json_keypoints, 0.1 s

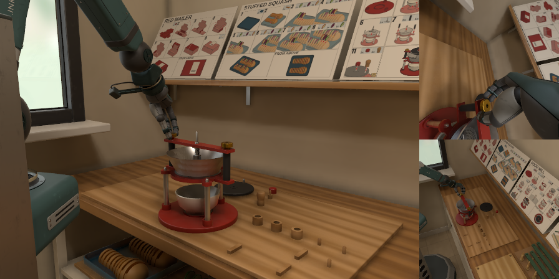R 481 -215 223, -2 -32 -95, 100 -7 0, 33, tips 15 23 124, 24 72 126, 6 71 125. Base. Camera -472 -365 382, 98 4 -18, 4 -100 0
{"arm": {"points": [483.0, -177.5, 336.8, 453.9, -213.6, 222.9, 507.2, -217.3, 223.0], "thumb": [14.6, 22.7, 124.2], "index": [23.6, 71.5, 125.8], "middle": [6.3, 70.9, 125.5]}, "base": [0.0, 0.0, 0.000]}

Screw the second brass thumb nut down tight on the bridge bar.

{"arm": {"points": [483.1, -176.5, 336.4, 453.9, -214.2, 223.0, 507.1, -217.3, 222.9], "thumb": [14.2, 22.2, 124.4], "index": [23.5, 71.4, 125.8], "middle": [6.3, 70.8, 125.5]}}
